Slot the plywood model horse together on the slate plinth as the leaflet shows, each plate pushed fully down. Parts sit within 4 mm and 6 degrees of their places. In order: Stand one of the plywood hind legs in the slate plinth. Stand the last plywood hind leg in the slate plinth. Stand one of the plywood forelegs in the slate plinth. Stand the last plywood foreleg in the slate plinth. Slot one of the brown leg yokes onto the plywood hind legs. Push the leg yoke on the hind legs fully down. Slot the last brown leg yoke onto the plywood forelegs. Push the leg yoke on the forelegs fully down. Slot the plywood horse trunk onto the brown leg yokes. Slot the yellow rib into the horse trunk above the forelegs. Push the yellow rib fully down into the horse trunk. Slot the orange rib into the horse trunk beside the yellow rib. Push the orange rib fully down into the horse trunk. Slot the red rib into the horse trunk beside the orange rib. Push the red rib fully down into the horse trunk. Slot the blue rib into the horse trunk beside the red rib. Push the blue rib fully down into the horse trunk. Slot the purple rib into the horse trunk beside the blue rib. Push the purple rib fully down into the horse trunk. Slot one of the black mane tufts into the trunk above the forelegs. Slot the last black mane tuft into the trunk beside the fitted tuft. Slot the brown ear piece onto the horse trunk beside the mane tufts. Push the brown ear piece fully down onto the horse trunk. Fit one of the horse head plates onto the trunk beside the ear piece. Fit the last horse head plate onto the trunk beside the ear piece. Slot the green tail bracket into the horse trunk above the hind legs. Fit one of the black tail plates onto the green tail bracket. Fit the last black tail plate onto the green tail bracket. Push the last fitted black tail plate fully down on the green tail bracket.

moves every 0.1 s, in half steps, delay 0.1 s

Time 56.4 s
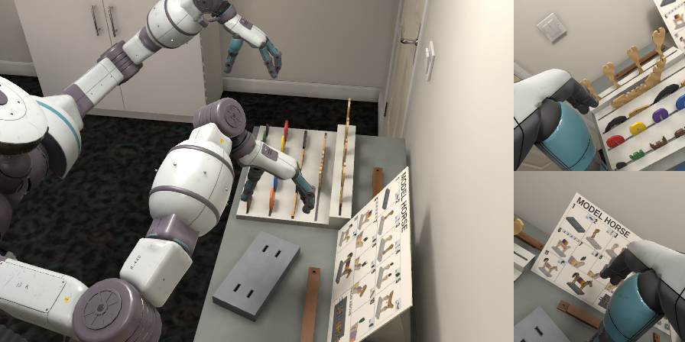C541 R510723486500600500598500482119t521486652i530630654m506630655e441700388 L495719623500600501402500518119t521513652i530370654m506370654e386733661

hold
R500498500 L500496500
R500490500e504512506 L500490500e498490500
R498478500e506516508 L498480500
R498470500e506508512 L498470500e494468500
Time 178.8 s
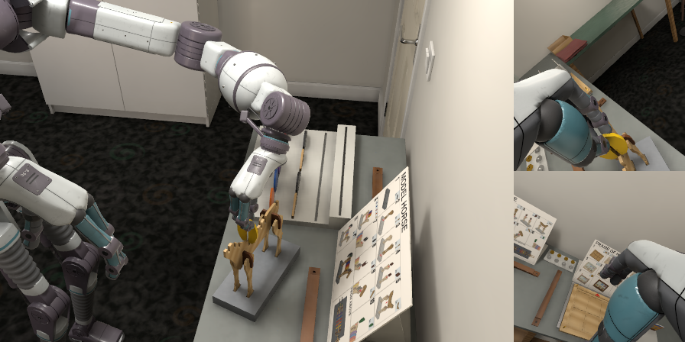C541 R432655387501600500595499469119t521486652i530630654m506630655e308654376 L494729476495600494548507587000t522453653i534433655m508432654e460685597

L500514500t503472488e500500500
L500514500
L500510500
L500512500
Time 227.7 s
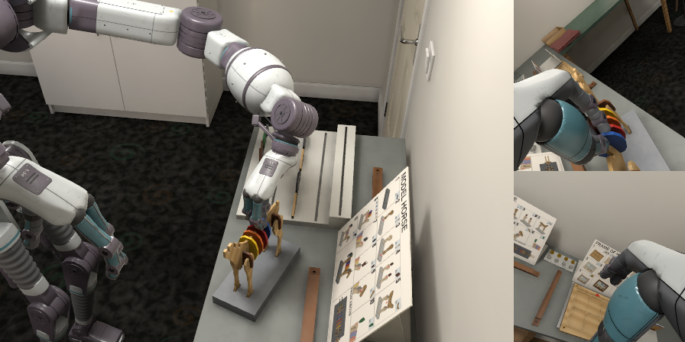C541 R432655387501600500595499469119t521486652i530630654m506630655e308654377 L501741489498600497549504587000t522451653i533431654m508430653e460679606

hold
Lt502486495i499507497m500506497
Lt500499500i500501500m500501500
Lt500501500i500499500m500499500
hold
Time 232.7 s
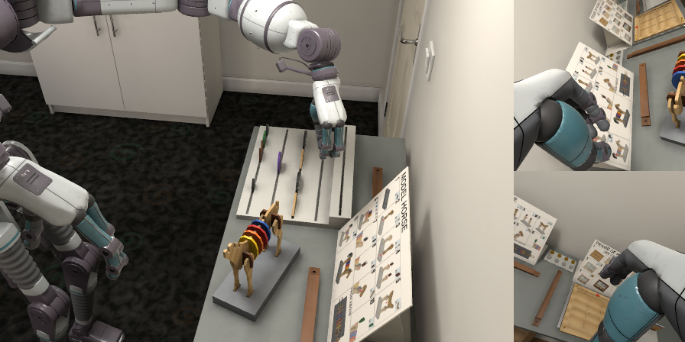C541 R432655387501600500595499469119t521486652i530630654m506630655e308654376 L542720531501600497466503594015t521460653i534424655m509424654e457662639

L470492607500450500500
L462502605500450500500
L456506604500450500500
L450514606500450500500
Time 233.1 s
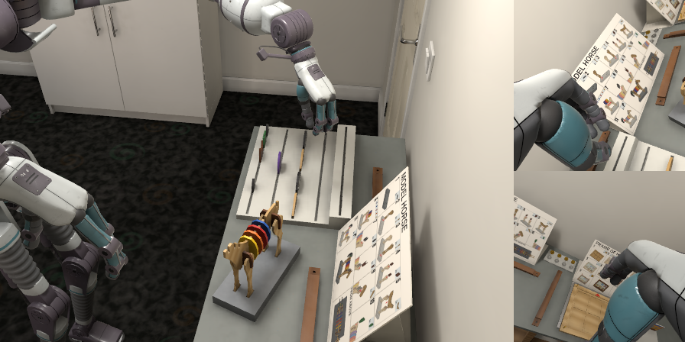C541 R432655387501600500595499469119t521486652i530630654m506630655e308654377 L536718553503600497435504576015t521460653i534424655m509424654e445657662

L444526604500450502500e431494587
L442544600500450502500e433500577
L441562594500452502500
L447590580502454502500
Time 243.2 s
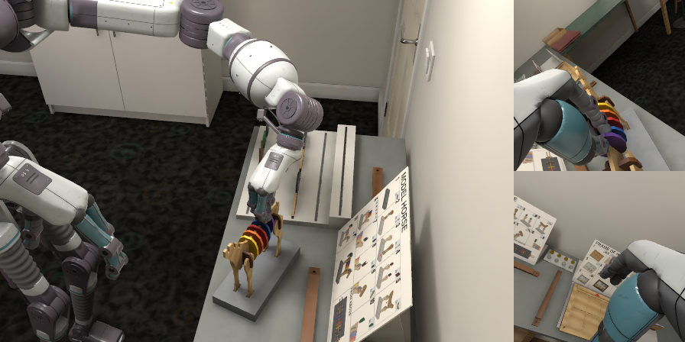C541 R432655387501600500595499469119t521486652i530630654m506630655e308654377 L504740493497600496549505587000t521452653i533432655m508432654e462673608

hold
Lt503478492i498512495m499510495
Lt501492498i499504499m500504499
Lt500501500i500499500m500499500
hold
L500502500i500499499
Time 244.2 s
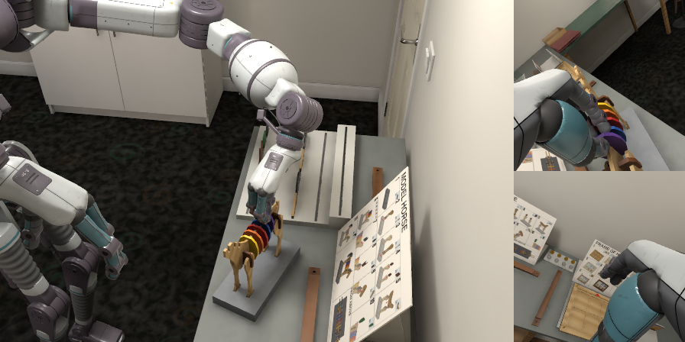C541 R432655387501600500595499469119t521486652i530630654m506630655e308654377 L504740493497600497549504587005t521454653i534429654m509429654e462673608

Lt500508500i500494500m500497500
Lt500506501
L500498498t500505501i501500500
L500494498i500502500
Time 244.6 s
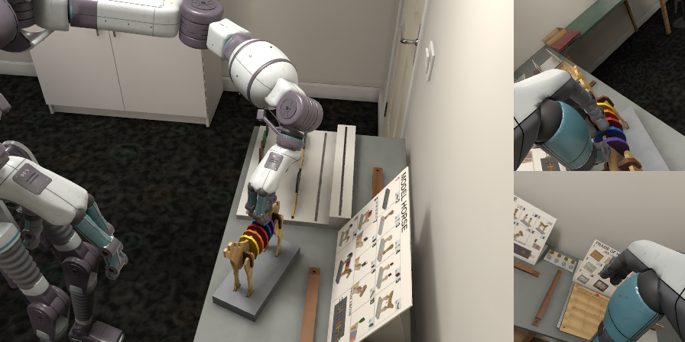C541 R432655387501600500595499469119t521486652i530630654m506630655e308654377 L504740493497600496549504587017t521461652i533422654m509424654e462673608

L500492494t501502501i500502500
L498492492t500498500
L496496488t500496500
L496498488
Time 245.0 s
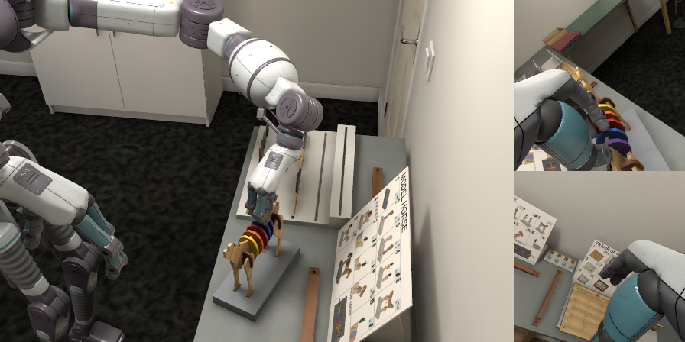C541 R432654387501600500595499469119t521486652i530630654m506630655e308654377 L503739492497600496549505587019t521463654i533424654m509424655e462672608

L496498488
L498500490
L498500490
L496502490
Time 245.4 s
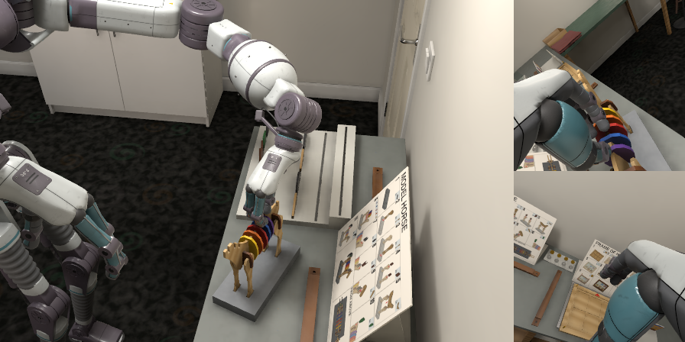C541 R432654387501600500595499469119t521486652i530630654m506630655e308654377 L503738490497600496549504587016t521460654i533424654m509424655e462672606

L496502490e502494494
L496506492
L500506494
L500508498
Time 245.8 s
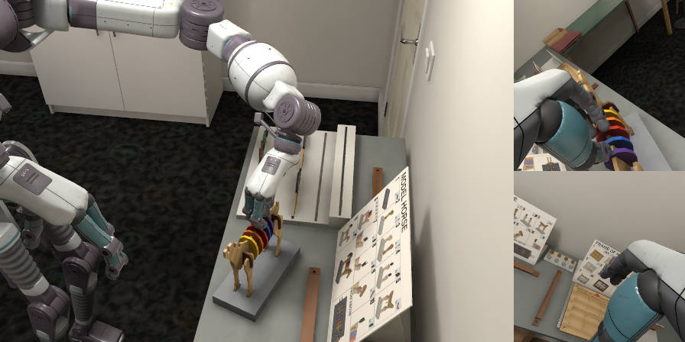C541 R432655387501600500595499469119t521486652i530630654m506630655e308654377 L502739488497600496549505587016t521460654i533424654m509424655e462672605

L500506500
L500500500
hold
L502500500
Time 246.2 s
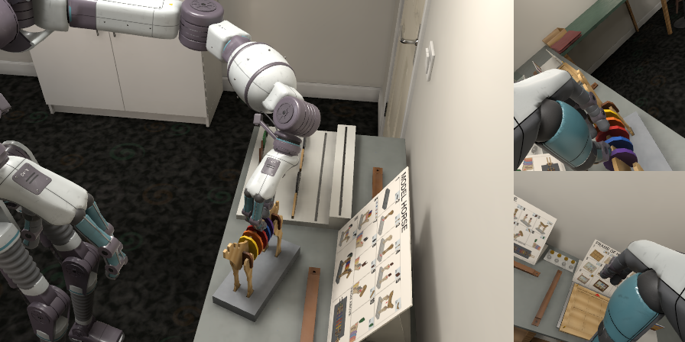C541 R432655387501600500595499469119t521486652i530630654m506630655e308654377 L502739488497600497549504587016t521460653i533424654m509424655e462672604

hold
hold
hold
L500498500
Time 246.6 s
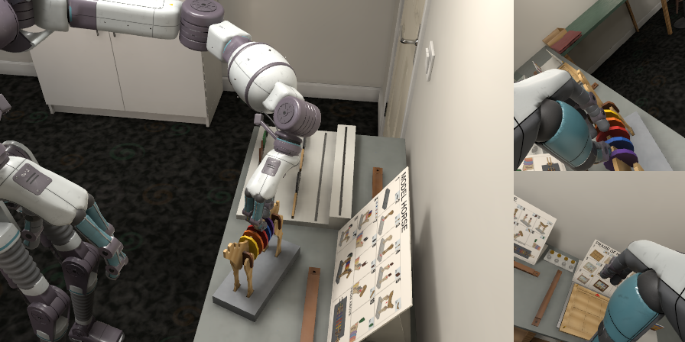C541 R432655387501600500595499469119t521486652i530630654m506630655e308654376 L502739488497600496549504587016t521460653i533424654m509424655e462672604

L500480500
L500460500
L500452502
L498460502
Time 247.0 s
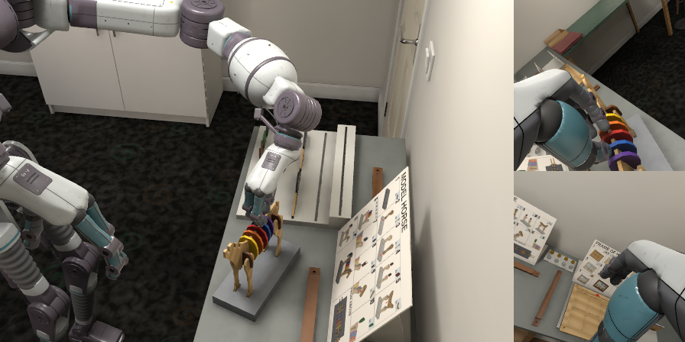C541 R432654387501600500595499469119t521486652i530630654m506630655e308654376 L502734488497600496549505587016t521460654i533424654m509424655e463671605

L500476500
hold
hold
hold
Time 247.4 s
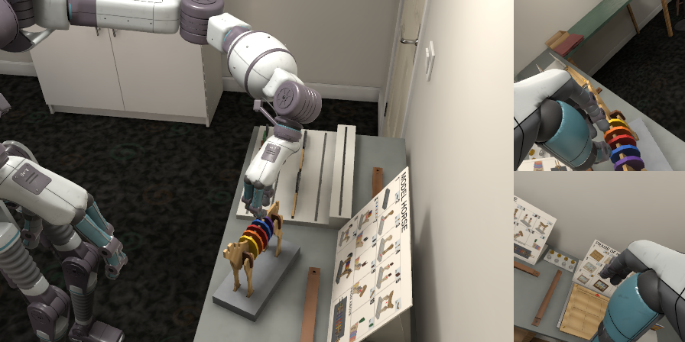C541 R432655387501600500595499469119t521486652i530630654m506630655e308654377 L502730488497600496549505587016t521460654i533424654m509424655e463668605

hold
Lt500506501i500492502m500504497
Lt500522503i498474504m499517482
R500500500 Lt500538502i495461502m499524459
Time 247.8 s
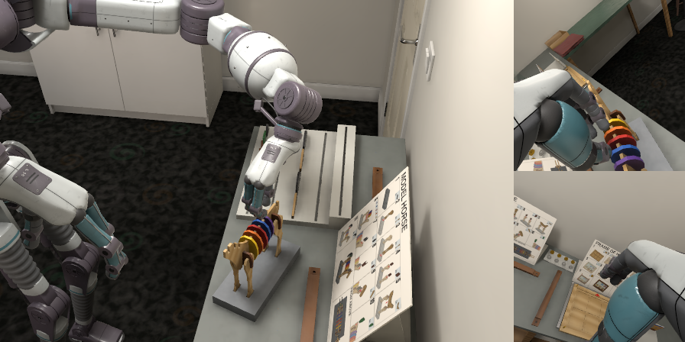C541 R432654387501600500595499469119t521486652i530630654m506630655e308654376 L502730488497600496549505587020t521463654i534419656m508427652e463668605

Lt501541498i492461497m499516449
Lt500533495i493472495m501503461
Li493485496m501498481
Lm501498494
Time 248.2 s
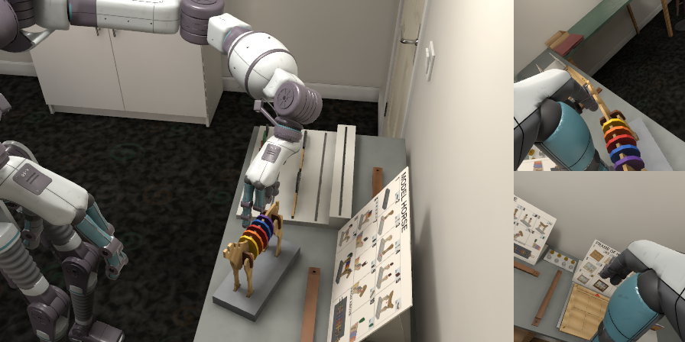C541 R432655387501600500595499469119t521486652i530630654m506630655e308654377 L502730488497600496549505587079t522509653i525373654m508446596e463668605

hold
L500496500t500495501i499502500m500500499
L498470502500496500500t500491501i499504501e502478510
L498440506500488500500t500488501i499506501e503462526
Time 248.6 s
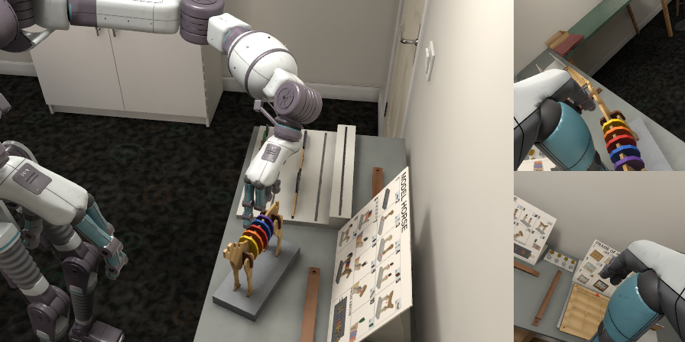C541 R432655387501600500595499469119t521486652i530630654m506630655e308654377 L502729488497600496549505587080t521511653i522375654m508446593e463668605

L499412520498474498500t500489500i500506500e500446556
L495412538498460500500t500490500i500507499e493444582
L494430560498452500500t500490500i500504498
L493460578498450500500t500489500
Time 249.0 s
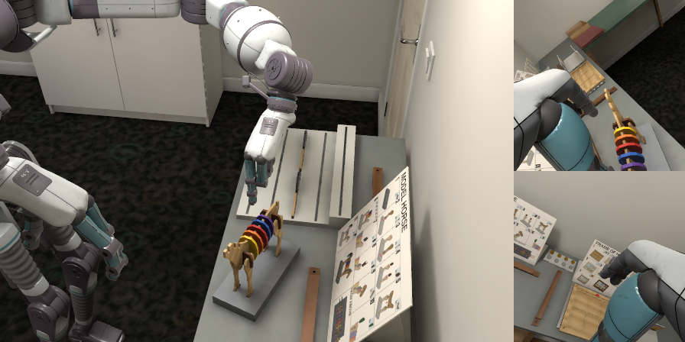C541 R432654387501600500595499469119t521486652i530630654m506630655e308654377 L501713492499600496529505596060t521496653i521387657m508446593e463658615

L491498584498450500500t500489500i500503499
L493514582498450500500t500489500i500506500
L493524574498450498500t500490500i500509500e466476597
L493530570500450498500t500491500i500511500e465474585
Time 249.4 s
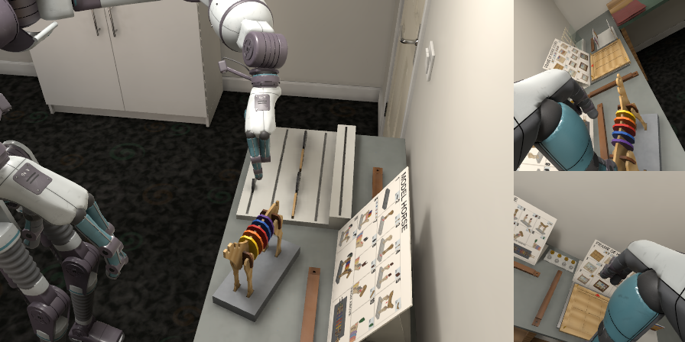C541 R432655387501600500595499469119t521486652i530630654m506630655e308654377 L500712509501600494494506600044t521483653i521393655m508446593e457653639

L490534566500450500500t500492500i500511500e467482573
L492534564498450500500t500492500i500511500e466492567
L494538564498450498500t500492500i501511500
L494540562498450498500t500491500i501511500
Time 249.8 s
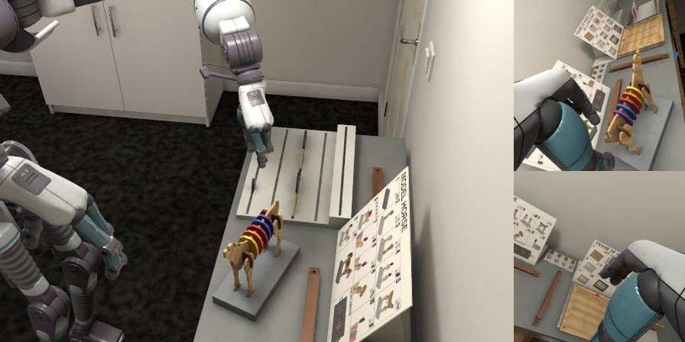C541 R432655387501600500595499469119t521486652i530630654m506630655e308654376 L498719523504600494460507591026t521473653i522406655m508446593e450649654

L494540560500448498500t500498500i501510500
L494542560500448498500t500497500i500505500
L494542560500448498500
L496542560500450498500t501488497i501511497m500500498
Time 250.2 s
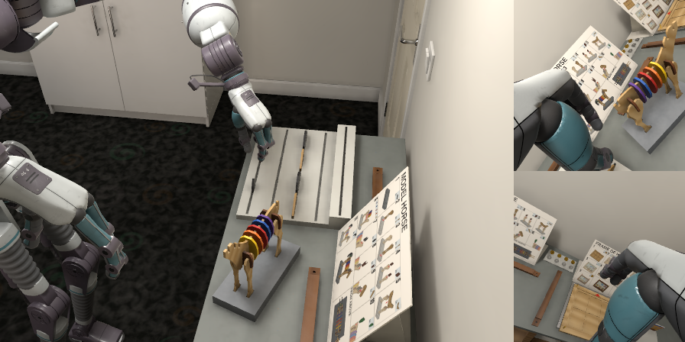C541 R432654387501600500595499469119t521486652i530630654m506630655e308654376 L497727535507600495430508571016t521467653i523417655m508446593e444653664

L496546560500450498500t500499500i500502500m500499500e479528523
L494552560500448498500t501494499i501507499m500500499e483528519
L494554562500448498500t499504501i499496501m500500501e485530515
L492562564500448500500t500503501e488534512
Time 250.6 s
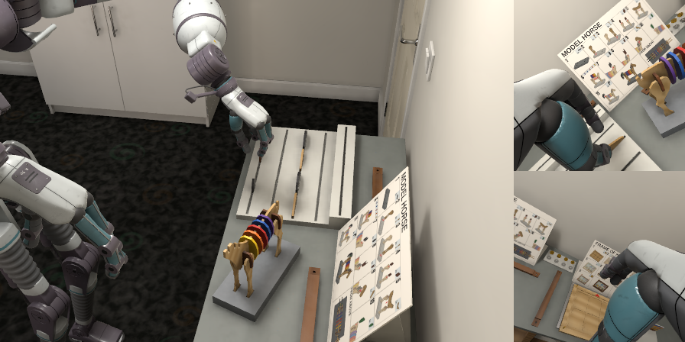C541 R432654387501600500595499469119t521486652i530630654m506630655e308654377 L496736548509600497410510542007t522461652i524423654m508446592e439659670

L494564566500450500500
L495572568502450500500
L494584566502454500500
L494592560502460500500e494540496
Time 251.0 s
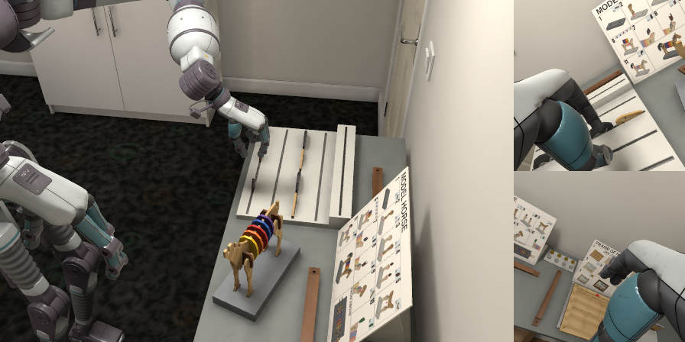C541 R432654387501600500595499469119t521486652i530630654m506630655e308654376 L495749561510599499401510508012t521465653i523419654m508446593e436666673

L495586540502476500500e498532492
L499566520
L500538506
hold
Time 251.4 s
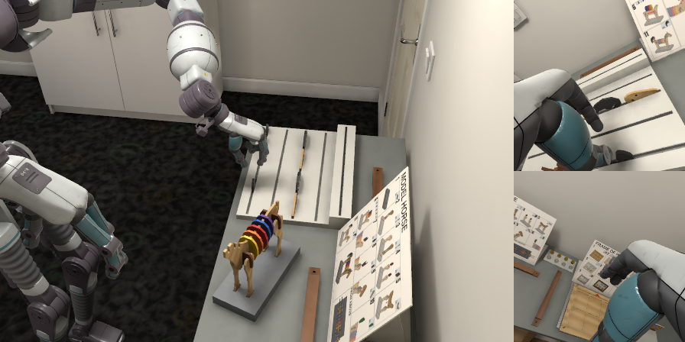C541 R432654387501600500595499469119t521486652i530630654m506630655e308654377 L494764568510599500401510494012t521465653i523419654m508446593e435673672

L500502498
hold
L498502500
hold
hold
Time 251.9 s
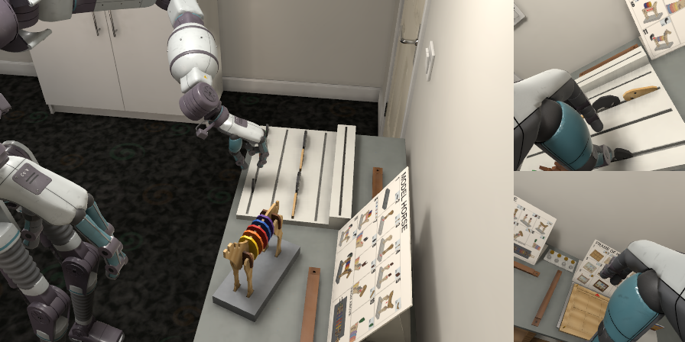C541 R432654387501600500595499469119t521486652i530630654m506630655e308654377 L494765568510599501401510494012t521465653i523419654m508446593e435674672

hold
L498500502
hold
hold
hold
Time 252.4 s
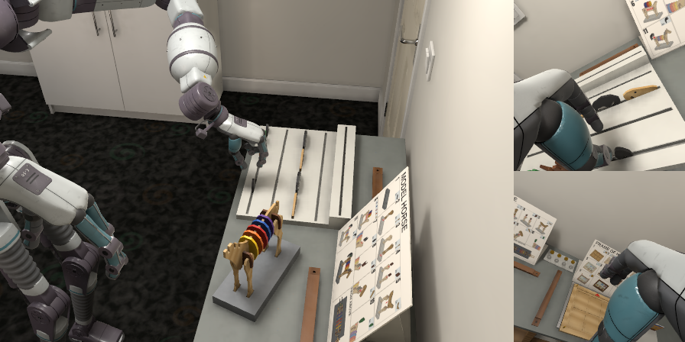C541 R432654387501600500595499469119t521486652i530630654m506630655e308654377 L494765569510599501401510494012t521465653i523419654m508446593e435674672

L502518498
L504536498
L502548498
L502548498e506520488
L502544500500498498500e506516488
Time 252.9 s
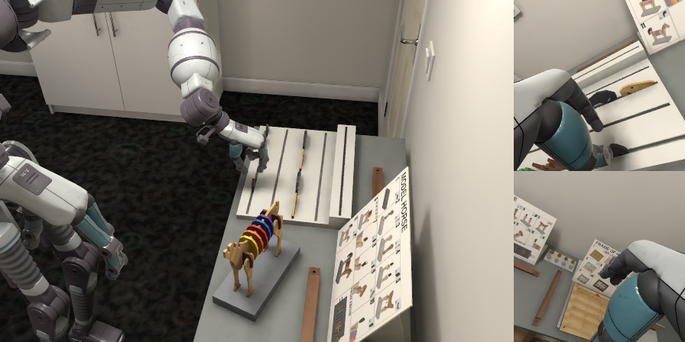C541 R432655387501600500595499469119t521486652i530630654m506630655e308654377 L494771568510599501401510495012t521465653i523419654m508446593e435677671

L500534500
L502516500
L498508500
hold
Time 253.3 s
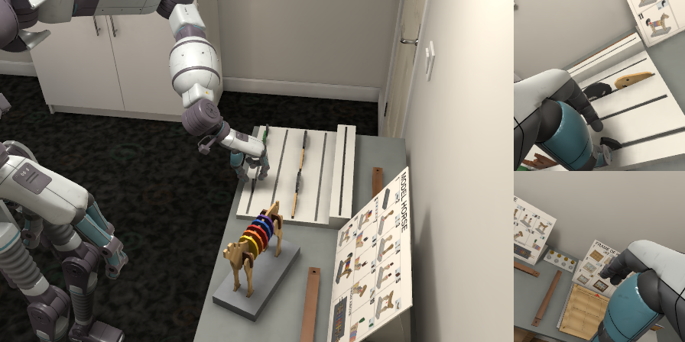C541 R432654387501600500595499469119t521486652i530630654m506630655e308654377 L495778568511599501401511494012t521465653i523419654m508446593e436680669

hold
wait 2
L500502500t500495500i500502501
L502504500t500494500i500503501
Lt500494500i501505500
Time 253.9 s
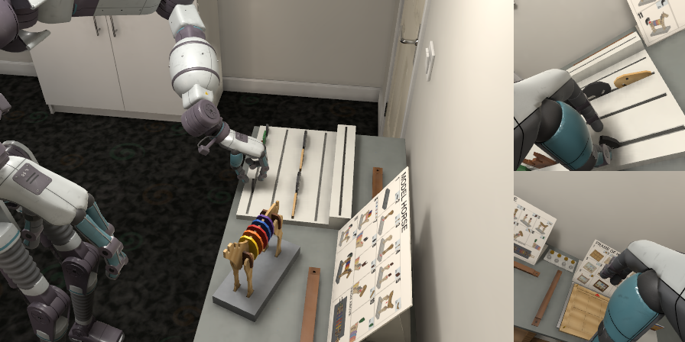C541 R432654387501600500595499469119t521486652i530630654m506630655e308654377 L495778568511599501401511494010t522463654i523420655m508446593e436680669

Lt500495500i501507500
Lt500495500i501507500
Lt500495500i501506500
Lt500495500i501507500
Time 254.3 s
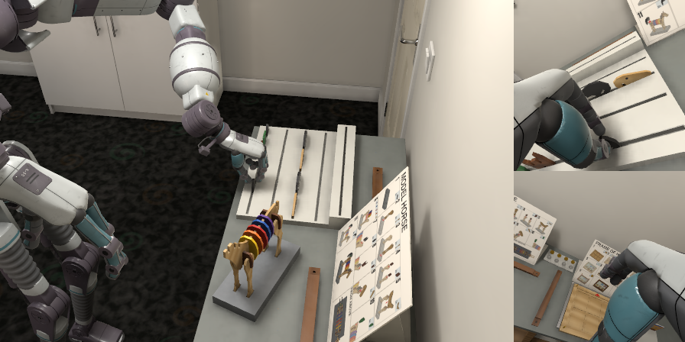C541 R432654387501600500595499469119t521486652i530630654m506630655e308654377 L495779568511599501401511494000t522456654i524427656m508446593e436680668

Lt500495500i501506500
Lt500499499i500503499
Lt500494498i501507497m500500499
Lt501488496i502512495m500501496
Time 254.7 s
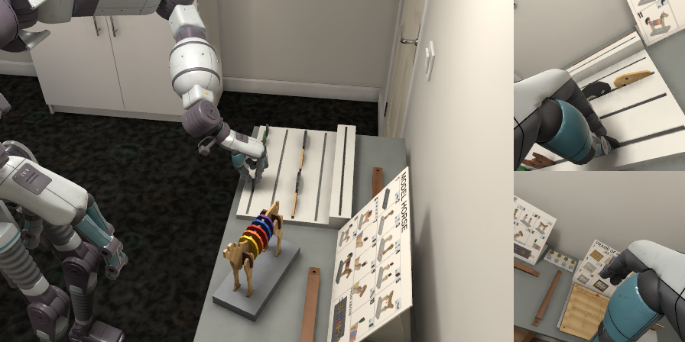C541 R432654387501600500595499469119t521486652i530630654m506630655e308654377 L495779568511599501401511494000t522454654i525431656m508446593e436680668

Lt501485495i502514495
Lm500500496
Lt502485495i502514495m500500496
Lm500500496
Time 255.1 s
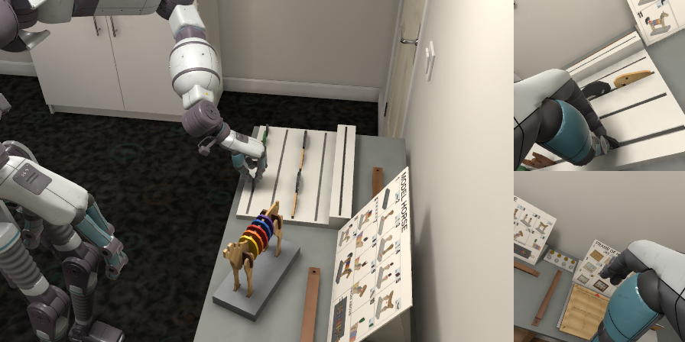C541 R432654387501600500595499469119t521486652i530630654m506630655e308654377 L495779568511599501401511494000t521452653i525432655m508446588e436680668

Lm501500496
L500488500
L500466500m500500496
L500440490498506500500
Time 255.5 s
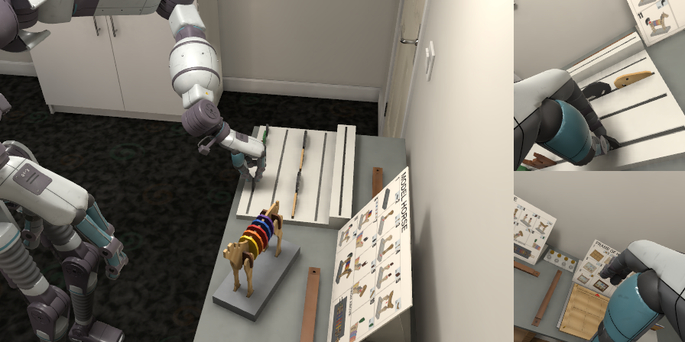C541 R432655387501600500595499469119t521486652i530630654m506630655e308654377 L495777568511599501401511494000t521452653i525432655m509446583e436680669

L497420470498514500500m500499497e502462510
L496412446496528498500e508458504
L497412428496540498500e510460500
L495428420494546498500m500499499e510468498
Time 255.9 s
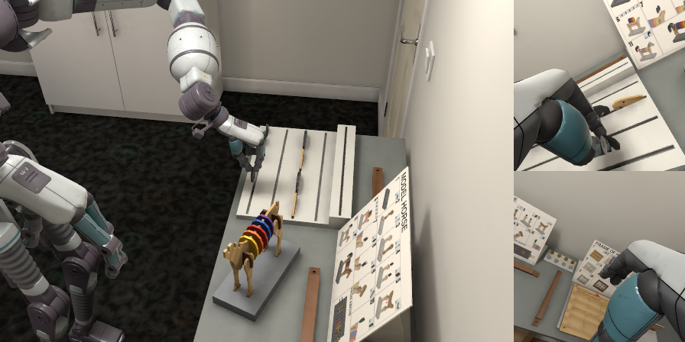C541 R432654387501600500595499469119t521486652i530630654m506630655e308654377 L494761560512599497401512507000t521452653i525432655m509445580e436673671

L497434418492548496500e510470496
L495442422492550496500
L495448424492550498500
L497452426492550498500
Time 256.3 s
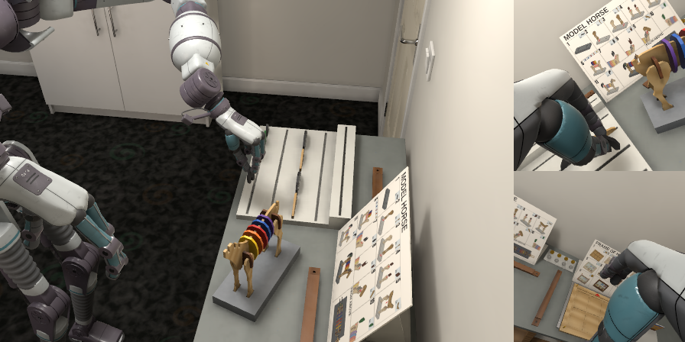C541 R432655387500600500595499469119t521486652i530630654m506630655e308654377 L494748544512599490409515539000t521452653i525432655m509444579e439667669

L497454426490550498500e517468483
L497456426490550498500e523462477
L497458428492550498500e527456469
L497460428492550498500e531448461
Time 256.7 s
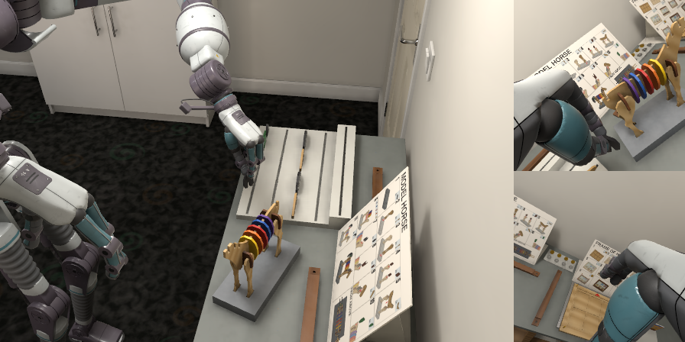C541 R432655387500600500595499469119t521486652i530630654m506630655e308654377 L493739529508598481428519567000t521452653i525432655m509444579e443661666

L499458426490550496500e534432449
L500466434492546498500e534426443
L500472448494536498500e528428445
L501478460496526500500e524430449
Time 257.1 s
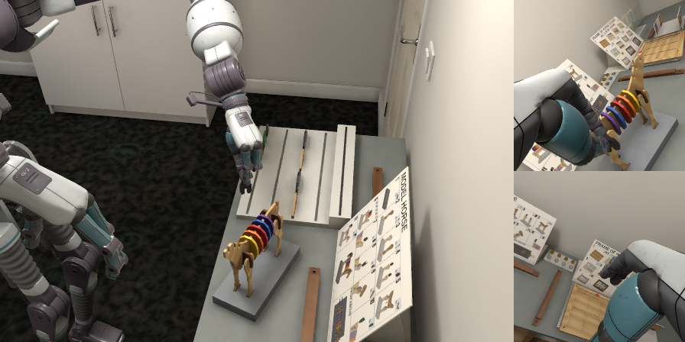C541 R432654387501600500595499469119t521486652i530630654m506630655e308654377 L492731515503597475454524585000t521452653i525432655m509444579e449648656

L501482466496522500500e520448455
L501482462496524498500e517486465
L500478456496526498500
L498474452496530498500
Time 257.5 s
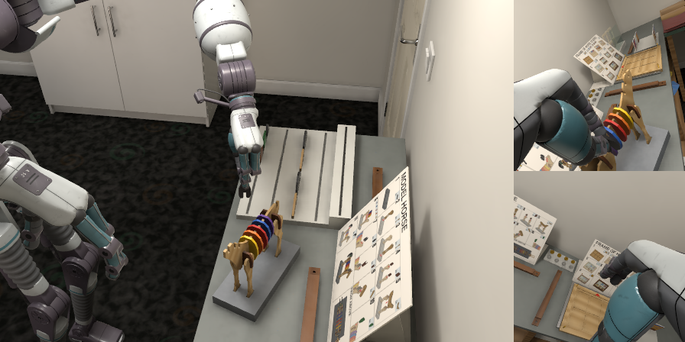C541 R432654387501600500595499469119t521486652i530630654m506630655e308654376 L492727507500596472469527591000t521452653i525432655m509444579e453639647

L496476448494534500500
L498468434492540498500
L499462416492546498500t503486496e523574427
L498460400492548496500e530558397
